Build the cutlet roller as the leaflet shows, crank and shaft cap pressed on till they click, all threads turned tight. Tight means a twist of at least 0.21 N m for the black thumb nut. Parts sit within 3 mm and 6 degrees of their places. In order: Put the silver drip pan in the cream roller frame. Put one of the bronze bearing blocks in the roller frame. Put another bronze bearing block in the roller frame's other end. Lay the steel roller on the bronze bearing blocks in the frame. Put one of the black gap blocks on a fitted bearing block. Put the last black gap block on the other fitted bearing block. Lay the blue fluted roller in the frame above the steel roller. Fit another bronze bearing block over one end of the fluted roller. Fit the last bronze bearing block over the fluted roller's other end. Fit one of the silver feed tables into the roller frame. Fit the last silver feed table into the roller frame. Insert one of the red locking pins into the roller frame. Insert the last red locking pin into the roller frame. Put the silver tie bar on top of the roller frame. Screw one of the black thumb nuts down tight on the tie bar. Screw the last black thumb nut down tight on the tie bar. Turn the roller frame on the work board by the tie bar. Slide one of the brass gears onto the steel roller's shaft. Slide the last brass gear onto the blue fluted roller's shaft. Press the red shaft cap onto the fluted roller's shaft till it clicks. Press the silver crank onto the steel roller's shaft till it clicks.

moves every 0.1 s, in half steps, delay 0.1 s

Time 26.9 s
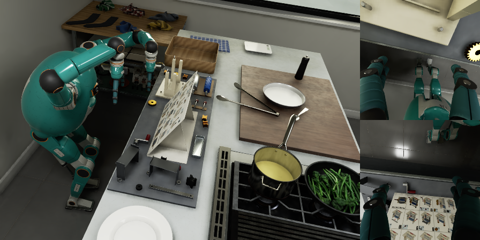C538 R448705555500600500500500600126t500425646i512574647m488574647e392669511 L480748653500600500500500400126t500575645i512426647m488426647e456708720

hold
R498494499e492490505 L500492500
R497478501501500498500e477466515 L500478500501500498500e499494497
R495460502e466440524 L498458499e496482494
R494448500499500497500e460424532 L498446499499500497500e492468493
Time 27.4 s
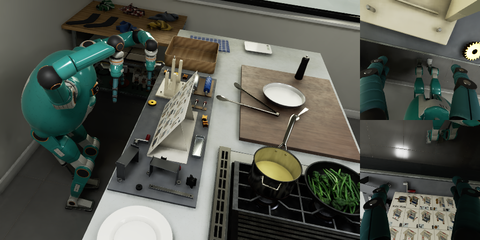C538 R448701555501600501500499600126t500425646i512574647m488574647e390666513 L480744653501600500500500400126t500575645i512426647m488426647e455707720

R496444500e462422535 L498442499e488458493
R496448500501500498500e467426532 L497448501501500498500e485456494
R498452499e474434524 L500452500e483454494
R498456499e484444515 L498456499e481454493
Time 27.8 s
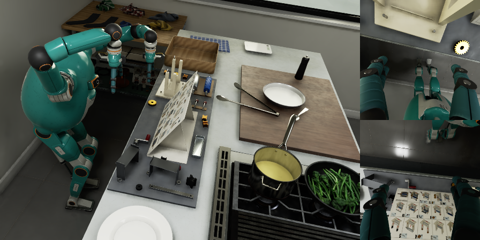C538 R447689555503600500501499600126t500425646i512574647m488574647e382650520 L480732653503600500500500400126t500575645i512426647m488426647e453698719

R500462500e491452507 L498462499e479456494
R500464500e497456503 L500466500e475460493
R503470499e501460503 L502474501e472464490
R509484499499500502500e504462506 L503488499499500502500e469470486
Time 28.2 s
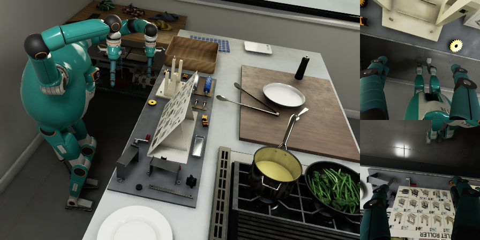C538 R447681555502600501500499600126t500425646i512574647m488574647e379639522 L479723653503600500500500400126t500575645i512426647m488426647e448689717

R513502500500500504500e512480507 L504508500500500506500e481490489
R510508502e512496502
L502514501
hold
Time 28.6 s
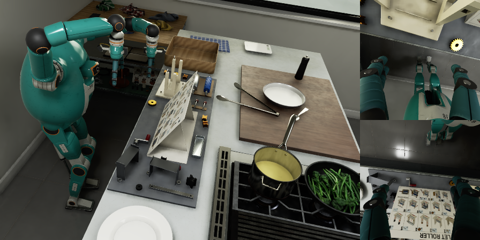C538 R449681555499600501501499600126t500425646i512574647m488574647e382633524 L480725653499600500500500400126t500575645i512426647m488426647e444686714

hold
R496498499
hold
hold
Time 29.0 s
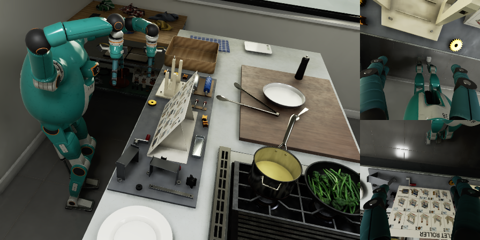C538 R448680555500600501500499600126t500425646i512574647m488574647e381634523 L480724652500600500500500400126t500575645i512426647m488426647e445686715

hold
hold
hold
R490490503
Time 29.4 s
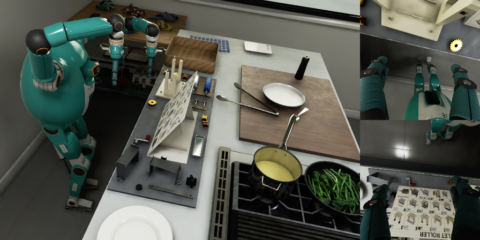C538 R449681555500600501500499600126t500425646i512574647m488574647e381634523 L480724652500600500500500400126t500575645i512426647m488426647e445686715

R481480506e495506490
R467466509e495512479
R455456511e493512478
R449448511e483504487
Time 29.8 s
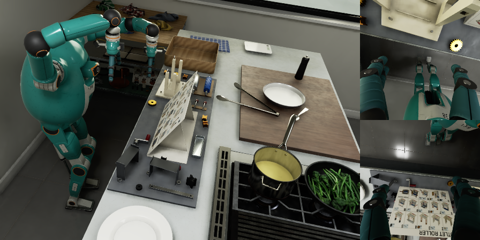C538 R444675557500600501501499600126t500425646i512574647m488574647e381635521 L480724653500600500500500400126t500575645i512426647m488426647e445686715

R451452512e481496499
R464462510e484494503
R476476506e490496503
R488488504
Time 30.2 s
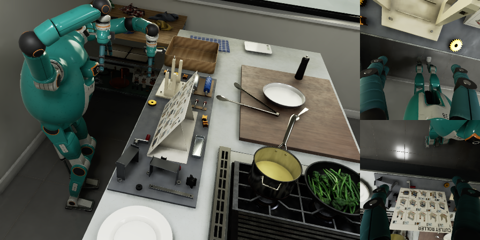C538 R434666559501600501500499600126t500425646i512574647m488574647e377635519 L480723653500600500500500400126t500575645i512426647m488426647e445686715

hold
hold
hold
hold
L500488500t500492500i500509500m500509500
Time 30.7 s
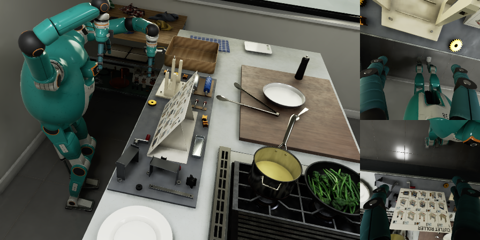C538 R434665559500600501501499600126t500425646i512574647m488574647e376635520 L480723652500600500500500400126t500575645i512426647m488426647e445686715

L500474500t500488500i500512500m500512500e496474499
L500452500t500489500i500511500m500511500e491446497
L502434501t500491500i500511500m500511500e485430494
L500428500t500493500i500511500m500511500e483426489
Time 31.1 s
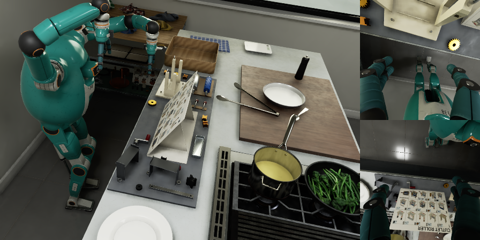C538 R434665559500600501501499600126t500425646i512574647m488574647e376635520 L480718653500600500500500400110t500564646i512437647m488437647e444680714

L500432500t500494500i500511500m500511500e481430489
R500500500 L502446501t500494500i500511500m500511500e484448490
L500464500t500494500i500511500m500511500e490468492
L500482500t500493500i500511500m500511500
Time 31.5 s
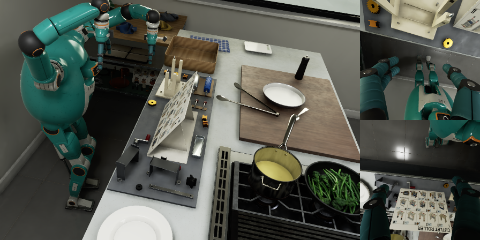C538 R434665559500600501501499600126t500425646i512574647m488574647e376635520 L480704653500600500500500400089t500556646i512450647m488450647e440666712

Lt500492500i500510500m500510500
Lt500491500i500505500m500505500
Lt500491500i500504500m500504500
Lt500491500
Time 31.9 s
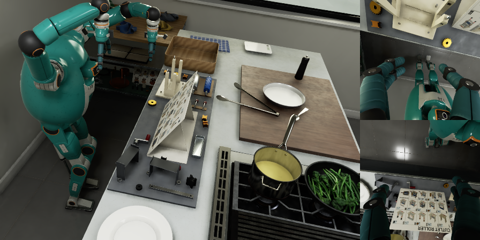C538 R434665559500600501501499600126t500425646i512574647m488574647e376635520 L480701653500600500500500400069t500547646i512462647m488462647e439664712

Lt500500499i500503499m500503499
Lt500491498i500510498m500510498 B502499494
Lt500498500i500502500m500502500 B505498482
Lt500487498i500507499m500507499 B509496469
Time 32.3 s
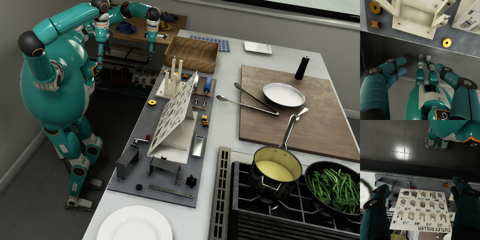C538 R433665559500600501501499600126t500425646i512574647m488574647e376635519 L480701652500600500500500400057t500540645i512466646m488466646e440664711

Lt500500501i500495501m500495501 B512494456
B515492446
Lt500505501 B517490437
Li500498500m500498500 B519489430
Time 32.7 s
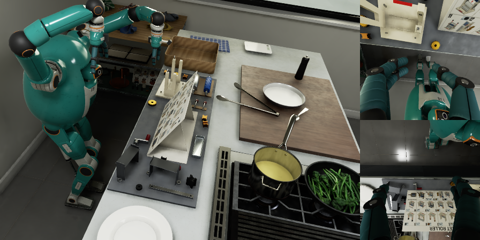C538 R430665548500600501513499599126t500425646i512574647m488574647e367635516 L488702635500600499487500401052t500535645i512466647m488466647e455664698

B520489426
B521489424
B520489425
B519489430
